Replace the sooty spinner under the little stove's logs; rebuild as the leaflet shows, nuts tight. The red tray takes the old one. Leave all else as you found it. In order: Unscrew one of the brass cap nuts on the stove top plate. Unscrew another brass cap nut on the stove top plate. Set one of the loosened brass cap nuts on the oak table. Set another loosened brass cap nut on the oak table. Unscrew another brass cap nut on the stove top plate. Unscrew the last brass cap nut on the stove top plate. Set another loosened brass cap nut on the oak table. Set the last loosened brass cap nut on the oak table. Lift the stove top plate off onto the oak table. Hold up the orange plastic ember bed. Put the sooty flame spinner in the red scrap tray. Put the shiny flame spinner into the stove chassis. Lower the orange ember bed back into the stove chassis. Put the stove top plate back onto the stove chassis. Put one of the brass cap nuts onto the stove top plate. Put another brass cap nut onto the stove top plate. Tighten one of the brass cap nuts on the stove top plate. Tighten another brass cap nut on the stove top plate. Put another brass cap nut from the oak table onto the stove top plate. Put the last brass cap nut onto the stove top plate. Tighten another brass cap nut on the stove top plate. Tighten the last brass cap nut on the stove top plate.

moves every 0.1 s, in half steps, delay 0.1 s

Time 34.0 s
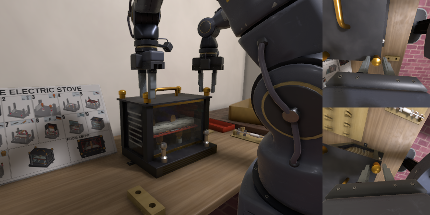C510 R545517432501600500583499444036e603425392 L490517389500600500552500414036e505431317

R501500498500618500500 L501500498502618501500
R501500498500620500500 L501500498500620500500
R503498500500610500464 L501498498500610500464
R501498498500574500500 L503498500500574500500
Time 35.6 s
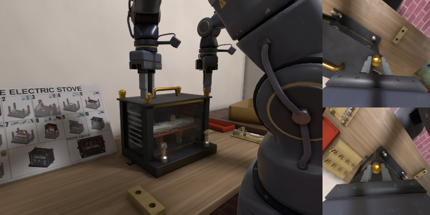C510 R545517433500600500509500400026e599425386 L489517389500600500467500406026e501433316

R504498498500380500500 L503498500500380500500
R504498498500382500500 L503498500500382500500
R504498498500382500500 L503498500500382500500
R504498498500384500500 L503498500500384500500
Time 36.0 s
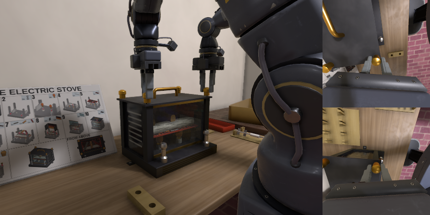C510 R545517433500600500581500441026e604425392 L489517389500600500548500413026e505431317

R504498498500380500500 L504498498500380500500
R504498498500382500500 L504498498500380500500
R504498498500382500500 L504498498500380500500
R504498498500382500500 L504498498498382499500
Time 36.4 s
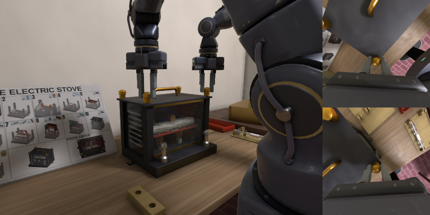C510 R545517433500600500598500520026e607426397 L489517389500600500597500477026e508429318

R504498498500380500500 L504498498498382499500
R504498498500380500500 L504498498500382500500
R504498498500382500500 L504498498500382500500
R504498498500384500500 L504498498498382499500
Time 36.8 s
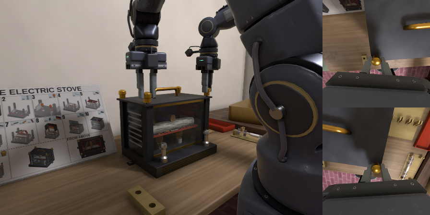C510 R545517433500600500551500586026e610427401 L489517389500600500583500556026e512428320

R504498498500384500500 L506498499498384499500
R504496498500382500500 L506496499500382500500
R504494498500384500500 L506494499500384500500
R504494498500390500500e504506511 L506494499500390500500
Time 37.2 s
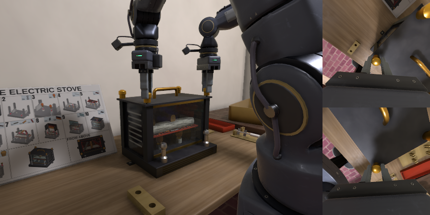C510 R545517433500600500471500596026e613429406 L489517389500600500514500599026e515427321

R503496500500430500500 L506496499501430498500
R501498498500470500500 L504498498501470498500
hold
hold
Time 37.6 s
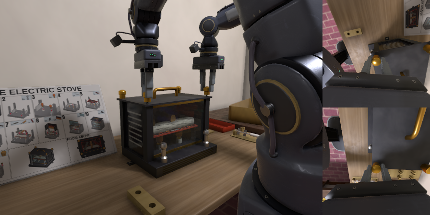C510 R545516433500600500427500568026e614429407 L489516389499600500462499593026e517426322

R503482500 L506482499
R507464495500502500500 L503466497
R523456480500514500500 L488456486498510499500
R543464460500528500500 L468460467500520500500
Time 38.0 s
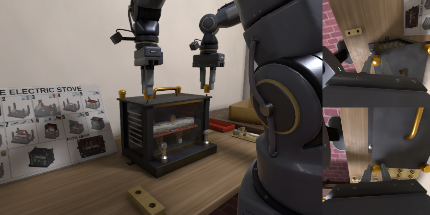C510 R545513433500600500427500569026e615429406 L490513389500600500462500593026e518426321

R562492442500542500500 L446476446500532500500
R571520434500554500500 L431494432500540500500
R564556439498560499500 L424516429500546500500
R555580447498562499500 L427536431500550500500
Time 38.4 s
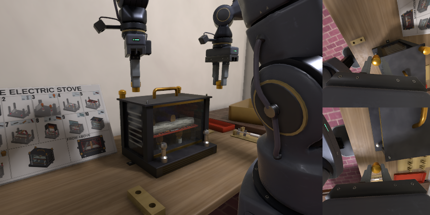C510 R556511422499600501448499586026e626425399 L480508380500600500481500598026e516426314

R542598457498560499500 L440562444499552502500
R533602465500558500500 L455580457500554503500
R529608470500558500500 L471596469500552503500
R527608470500556500500 L483602479500548500500
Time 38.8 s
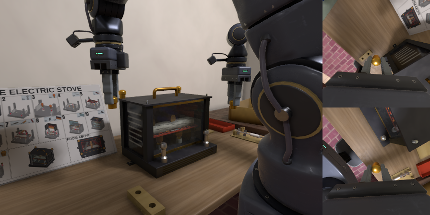C510 R565530413500600500489500599026e626424398 L467520368500600500517500599026e511428313

R527606470500554500500 L488604486500544500500
R528606471500556500500 L490606487500544500500
R528604471500556500500 L490604487502544501500
R524598473500552500500 L490602490502542501500
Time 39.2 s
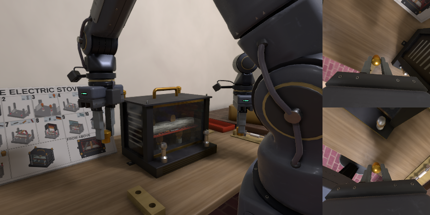C510 R571552407501600500528500596026e611427401 L463542365501600500548500588026e503433319

R520578478502540501500 L492602488500542500500e443550526
R514552486502528501500 L492596488500540500500
R509524492 L495574491502532501500
L497548495502520501500
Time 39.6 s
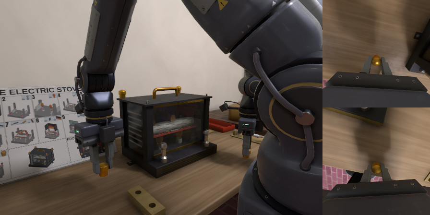C510 R575569403500600500555500584026e591434401 L461563363501600500572500569026e491443324

L500522497499510502500
R500500500500500500500
R500500500
hold
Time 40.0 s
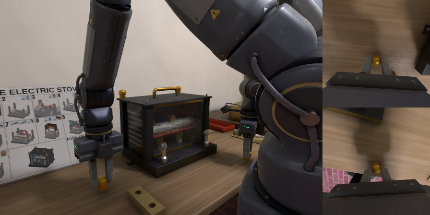C510 R575570403500600500556500583026e589434401 L461570362500600499579500562026e488447327

hold
hold
R501504498 L502504501
R501510498 L500510500502500501500
R501516498 L500514500
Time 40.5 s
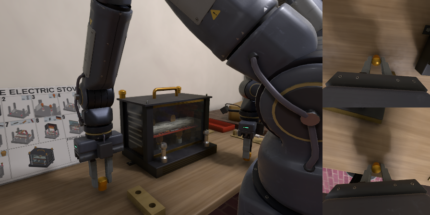C510 R575571403501600500556500583026e589435401 L461571362500600500579500562026e488447327

R500514500499500502516 L501514498500500500516
hold
R503502500
hold
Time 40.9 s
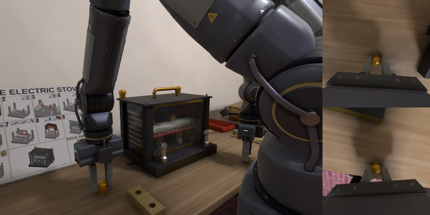C510 R574573403500600500556500583032e586437402 L460573362500600500579500562033e487448328

hold
hold
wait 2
R501480498500512500500 L502482501500512500500
R500458500500526500500 L502462501500526500500
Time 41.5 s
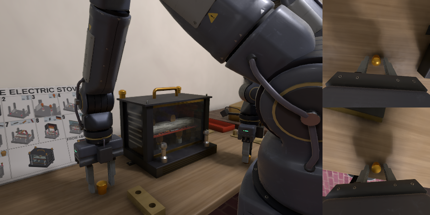C510 R575573403500600500557500582042e586437402 L460573362500600500579500562042e487448328

R500430503500542500500 L502436501502546501500
R495410509500554500500 L503416505500560500500
R486396517500562500500 L502402514500572500500
R477392525500568500500 L500394523500578500500
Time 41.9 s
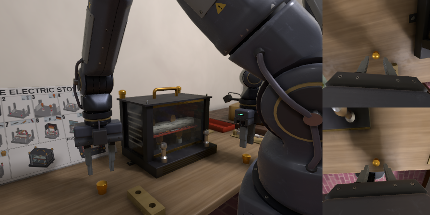C510 R574558404500600500580500560042e600428397 L460559363500600500595500531042e490443321

R473390530500570500500 L499394527500582500500
R472388532500572500500 L499392530500582500500
R472390532500572500500 L499394530500582500500
R472394532500570500500 L499396530500580500500
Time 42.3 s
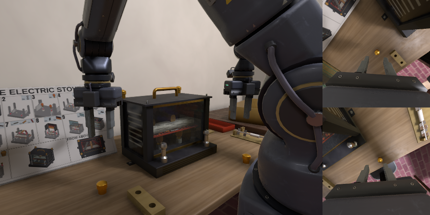C510 R568535410499600500599501515042e619422390 L460537369500600500597500475042e495437313

R469394539501572498500 L500396536500584500500
R464402545501576498500 L500402541500586500500
R450414560500582500500 L503410557500592500500
R439434569500582500500 L505428571500594500500
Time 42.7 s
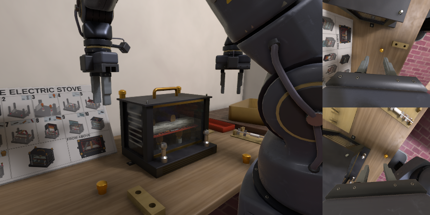C510 R559512420499600500590500457042e623421386 L460514378500600500559500419042e497436312

R431460580501580498500 L508450589500596500500
R427480585501578498500e386520508 L511470598500594500500
R424496588500574500500 L515488607500590500500
R424502588502572501500 L516500608500584500500
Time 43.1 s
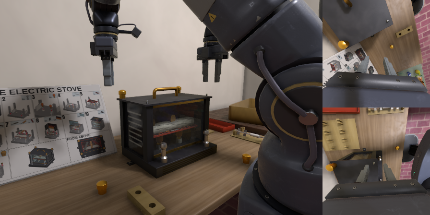C510 R546507434501600500559499419042e607423387 L461507395500600500504500400042e493440321

R424506588502570501500 L516506608500582500500
R426506586502568501500 L515506599502574501500
R427504588502568501500 L513504577502558501500
R429504582502566501500 L510502552502540501500
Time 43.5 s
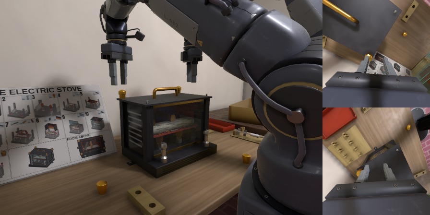C510 R530508452501600500513500401042e585434394 L464508416500600499452500413042e490451340

R443504565502552501500 L504500527500522500500
R462502544500536500500
R482498522502518501500
hold
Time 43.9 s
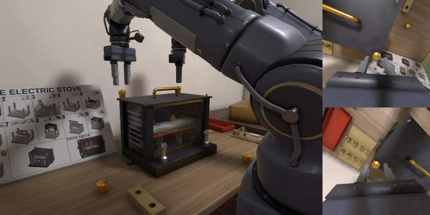C510 R520509465501600499480500402042e572449405 L464509421500600499440499420042e491456348

hold
hold
R501498498500500500500
hold
hold
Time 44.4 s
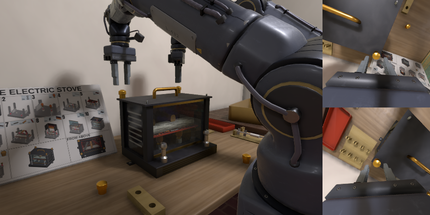C510 R519509465501600500479500402042e572450406 L464509421500600499440500420042e491456348

L501500498
hold
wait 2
R503508497 L503506497
R504518495 L503518497
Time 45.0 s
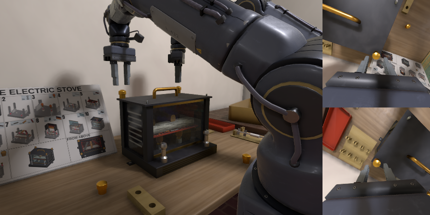C510 R519509465500600500479500402042e572450406 L464509421500600499440500420042e491456348

R504530495 L503528497502500501500
R503534497 L504534498
R503532497 L503530500
R501524498 L503524500
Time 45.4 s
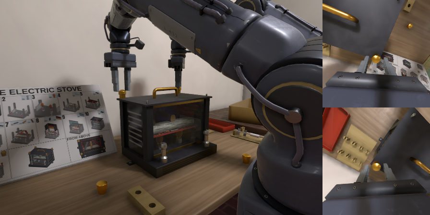C510 R520515464501600500479500402042e571450405 L464515421500600500440500420042e490456347

R501512498
L503504497
hold
R503498500499500502460 L503498500500500500460
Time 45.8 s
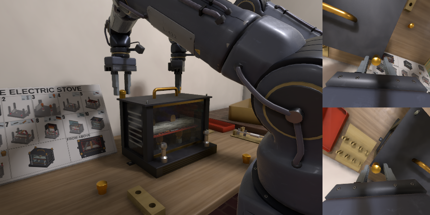C510 R520518464501600500479500402042e571450405 L464518421500600500440500420042e489457346

R503500500499500502460 L503498500500500500460
R503500500500502500460 L503500500500500500460
L501500498500500500463
R501498498502500501472
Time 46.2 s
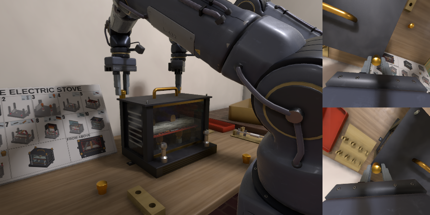C510 R520518464500600500478500402027e571450405 L464518421500600500440500420027e489457346

hold
hold
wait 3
R503498500500454500500 L501498498502454501500
R503498500500406500500 L501498498500408500500
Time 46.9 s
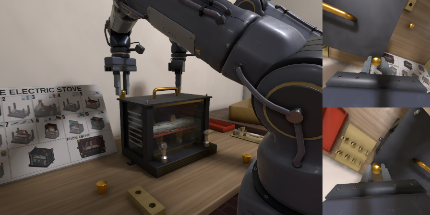C510 R520518464500600500478500402026e571450405 L464518421500600500440500420026e489457346

R503498500500380500500 L501498498500382500500
R501498498500382500500 L501498498500382500500
R501498498500384500500 L501498498500382500500e508496506
R501498498500380500500 L501498498500380500500
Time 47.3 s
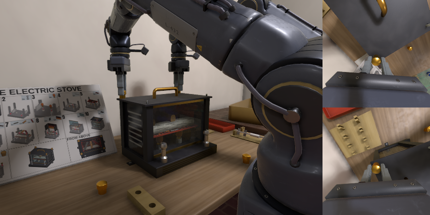C510 R520518464500600500548500412026e574449408 L464518421500600500507500400026e492455347

R501498498500384500500 L501498498500384500500
R501498498500384500500 L501498498500382500500
R501498498500382500500 L501498498500382500500
R503498500500382500500 L501498498500382500500
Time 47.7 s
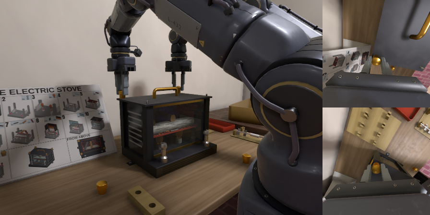C510 R520518464500600500597500478026e577449411 L464518421500600500580500439026e494453348

R503498500500380500500 L501498498498380499500
R503498500500384500500 L501498498498382499500
R503498500500382500500 L501498498498382499500
R504498498500382500500 L501498498500382500500
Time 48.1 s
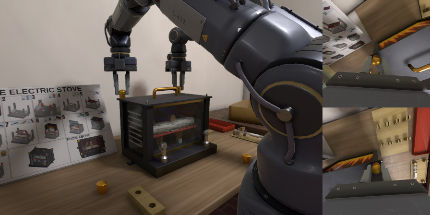C510 R519518464500600500582500557026e580449414 L464518421500600500598500518026e497451350

R504498498500380500500 L501498498500380500500
R503498500500380500500 L501498498500380500500
R503498500500384500500 L501498498500384500500e508502509
R503498500500380500500 L501498498500380500500
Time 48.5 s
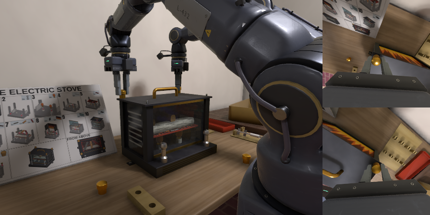C510 R519518464500600500513500599026e582450418 L464518421500600500553500585026e501449351

R503498500500380500500 L501498498500380500500
R503498500500382500500 L501498498500380500500
R503498500500382500500 L501498498500380500500
R503498500500380500500 L501498498500382500500
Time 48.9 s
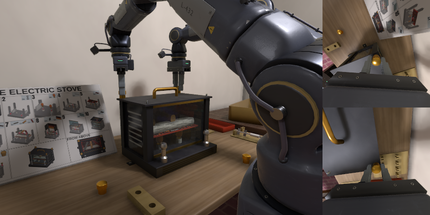C510 R519518464500600500435500576026e585451421 L464518421500600500473500596026e503449353

R503498500500380500500 L501498498500380500500
R503498500500384500500 L501498498500384500500
R503498500500380500500 L501498498498380499500
R503498500500388500510 L501498498498388499510
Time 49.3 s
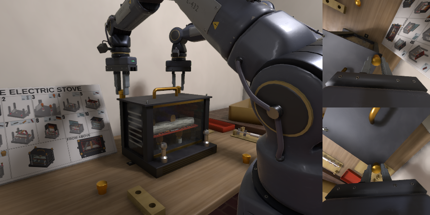C510 R520518464500600500400500493026e587453425 L464518421500600500406500535026e508448356

R503498500500426500500 L501498498500426500500
R503498500500470500500 L501498498500470500500
R503498500500494500500 L501498498500492500500
R503498500500506500500 L501498498500506500500
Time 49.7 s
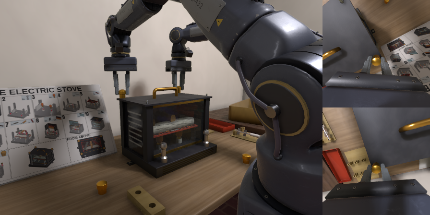C510 R520518464500600500413500451034e588454426 L464518421500600500400500491036e509448357

R500500497500544500500 L503500497500546500500
R500500497500588500500e487494484 L503498497500590500500
R501498496500614500500 L501498498500612500500
R503498497500618500500 L501498498500616500500
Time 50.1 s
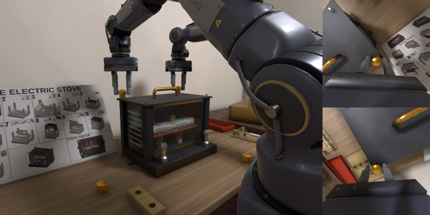C510 R520518465500600500402500479036e587453424 L464518421500600500402500522036e508448356

R501498498500616500500 L501500498500618500500
R501498498500618500500 L501500498500620500500
R501498498500618500500 L503498497500616500500
R503498497500620500500 L503498497500618500500
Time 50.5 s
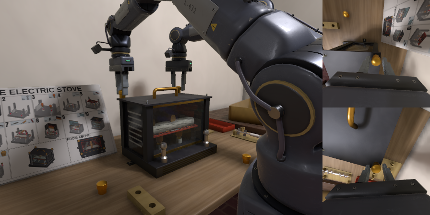C510 R520518464500600500418500557036e585451421 L464518421500600500450500586036e505449354

R501498498500616500500 L503498497500616500500
R501498498500618500500 L501498498500618500500
R501500498500618500500 L501498498500618500500
R503500497500618500500 L501500498500618500500
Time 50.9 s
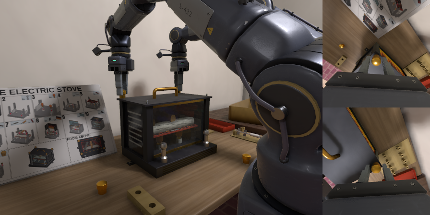C510 R520518464500600500500500600036e582449417 L464518421500600500541500591036e501450352

R501498498500616500500 L503500500500618500500
R503498500500616500500 L501498498500616500500e478514492
R501498498500618500500 L501498498500618500500
R503500497500618500500 L501498498500618500500
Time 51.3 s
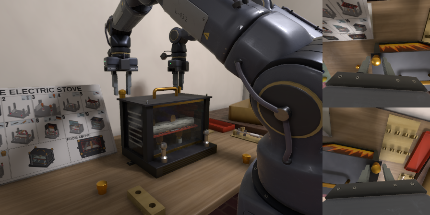C510 R520518465500600500566500575036e580449415 L464518421500600500591500541036e498451350

R503498497500618500500 L503498500500618500500
R503498500500620500500 L501498498500620500500
R501498498500620500500 L503500497500620500500
R501500498500620500500 L503500497500620500500
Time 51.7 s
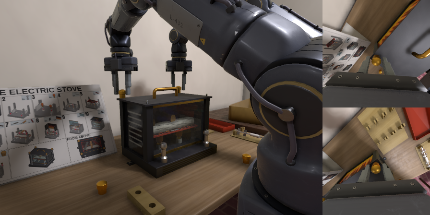C510 R520518464500600500600500502036e578449412 L464518421500600500592500461036e495453349

R501498498500618500500 L503498500500618500500
R501498498500620500500 L501498498500620500500
R503500500502616501500 L501498498501616498500
R503500497502618501500 L501498498503618500500
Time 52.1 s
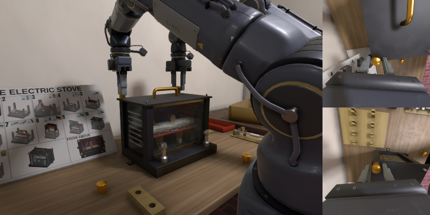C510 R520518464501600500568499427036e575449409 L464518421500600499532499405036e492454348

R503498497500618500500 L501498498502618501500
R501498498500610500464 L503498497502612501464
R502498501500574500500 L503498500500574500500
R503500500500532500500 L501498498500532500500
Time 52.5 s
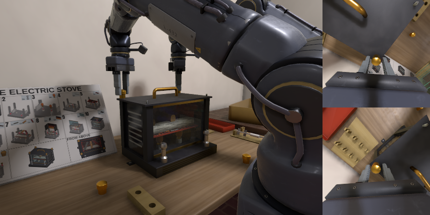C510 R519518464500600500485500401036e571450406 L464518421500600500445500416036e489456346

L503498500
R504498498
R503498500502500501500
hold
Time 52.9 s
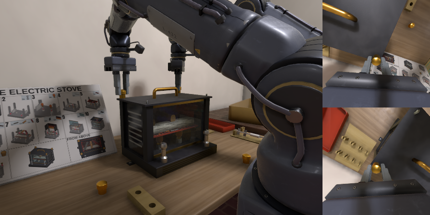C510 R519518464500600500479500402026e571450406 L464518421500600500440500420027e489457346

hold
hold
R503498500500454500500e499506504 L503498497500454500500
R504498498500408500500 L503498497500408500500
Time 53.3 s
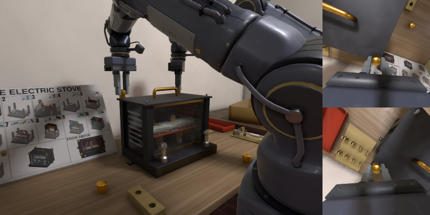C510 R519518464500600500480500402026e571450406 L464518421500600500441500419026e489456346

R503498500500382500500 L503498497500382500500
R503498500500382500500 L504498498498382499500e508498509
R503498500500382500500 L504498498498382499500
R503498500500380500500 L503498500498380499500
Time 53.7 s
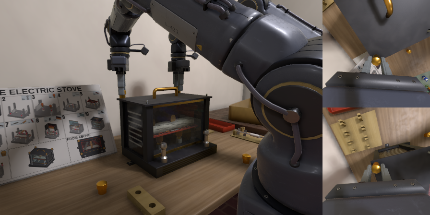C510 R519518464500600500558500418026e573450408 L464518421500600500518500402026e491455347

R503498500500384500500 L503498500498382499500
R503498500500382500500 L503498500498382499500
R503498500500380500500 L503498500498380499500
R503498500500382500500 L503498500498382499500
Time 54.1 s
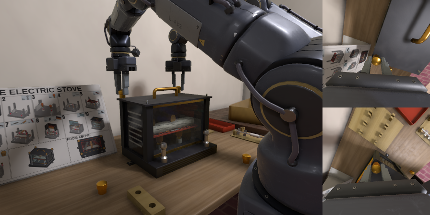C510 R520518464501600500599499488026e576449411 L464518421500600500585500448026e494453348

R503498500500382500500 L503498500498382499500
R503498500500382500500 L503498500500382500500
R503498500500380500500 L501498498500380500500
R503498500500382500500 L501498498500382500500
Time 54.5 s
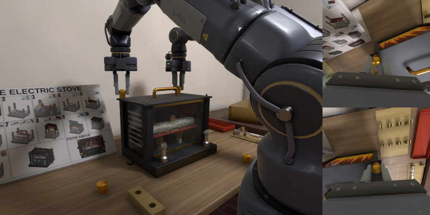C510 R520518464500600500569500573026e580449415 L464517421500600500593500537026e498450350

R503498500500380500500 L500498500500380500500
R503498500500384500500 L500498500500382500500e507502511
R503498500500384500500 L500498500500382500500
R501498498500382500500 L500498500500382500500
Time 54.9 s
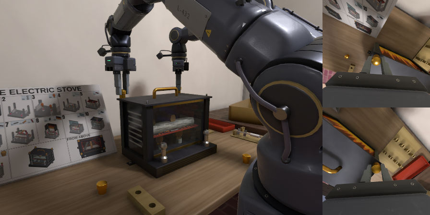C510 R520518464500600500503500600026e582449417 L464517421500600500544500590026e500450351

R501498498500380500500 L500498500500380500500
R501498498500380500500 L500498500500380500500
R501498498500380500500 L501498498500380500500
R501498498500380500500 L500498497500382500500
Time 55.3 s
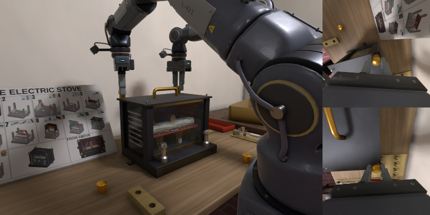C510 R520518464500600500427500569026e585451421 L464517421500600500462500593026e503449353

R501498498500382500500 L500498497500382500500
R501498498500380500500 L500498497500380500500
R503498500500382500500 L501498498500382500500
R504498498500390500510 L501498498498390499510
